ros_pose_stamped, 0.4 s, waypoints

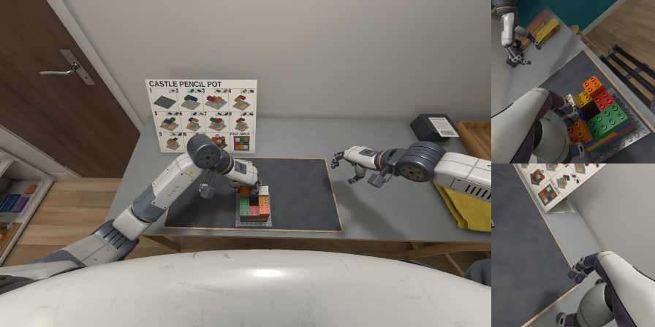R 426 -337 142, 0 -1 -100, 87 49 0, 55, tips 15 12 124, 24 81 126, 6 81 126, -10 40 66, -21 39 59. L 380 -5 117, 0 0 -100, 4 100 0, 26, tips 15 -24 124, 23 -65 125, 6 -65 125, -10 -43 56, -22 -41 51. Base. Head -1 58. Camera 119 -1 697, 53 -1 -85, -2 -100 0
right_pose: {position: {x: 0.4256, y: -0.3371, z: 0.1417}, orientation: {x: 0.505, y: 0.863, z: -0.002, w: 0.002}}
right_gripper: {position: 0.0546}
right_thumb: {thumb_x: 0.0150, thumb_y: 0.0119, thumb_z: 0.1245}
right_index: {index_x: 0.0235, index_y: 0.0814, index_z: 0.1255}
right_middle: {middle_x: 0.0064, middle_y: 0.0815, middle_z: 0.1255}
right_ring: {ring_x: -0.0099, ring_y: 0.0400, ring_z: 0.0659}
right_little: {little_x: -0.0210, little_y: 0.0395, little_z: 0.0595}
left_pose: {position: {x: 0.3800, y: -0.0054, z: 0.1168}, orientation: {x: -0.019, y: -1.000, z: 0.002, w: 0.002}}
left_gripper: {position: 0.0259}
left_thumb: {thumb_x: 0.0145, thumb_y: -0.0243, thumb_z: 0.1242}
left_index: {index_x: 0.0230, index_y: -0.0654, index_z: 0.1255}
left_middle: {middle_x: 0.0057, middle_y: -0.0652, middle_z: 0.1254}
left_ring: {ring_x: -0.0101, ring_y: -0.0426, ring_z: 0.0559}
left_little: {little_x: -0.0220, little_y: -0.0415, little_z: 0.0505}
base: {forward: 0.0000, left: 0.0000, turn_left: 0.000}
head: {pan: -0.020, tilt: 1.010}

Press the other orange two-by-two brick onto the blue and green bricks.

right_pose: {position: {x: 0.4258, y: -0.3368, z: 0.1418}, orientation: {x: 0.505, y: 0.863, z: -0.002, w: 0.002}}
right_gripper: {position: 0.0548}
right_thumb: {thumb_x: 0.0149, thumb_y: 0.0113, thumb_z: 0.1244}
right_index: {index_x: 0.0235, index_y: 0.0816, index_z: 0.1255}
right_little: {little_x: -0.0207, little_y: 0.0395, little_z: 0.0596}
left_pose: {position: {x: 0.3799, y: -0.0054, z: 0.1036}, orientation: {x: -0.019, y: -1.000, z: 0.002, w: 0.003}}
left_gripper: {position: 0.0100}
left_thumb: {thumb_x: 0.0186, thumb_y: -0.0664, thumb_z: 0.1052}
left_index: {index_x: 0.0206, index_y: -0.0438, index_z: 0.1170}
left_middle: {middle_x: 0.0053, middle_y: -0.0446, middle_z: 0.1153}
left_ring: {ring_x: -0.0106, ring_y: -0.0421, ring_z: 0.0564}
left_little: {little_x: -0.0220, little_y: -0.0415, little_z: 0.0515}
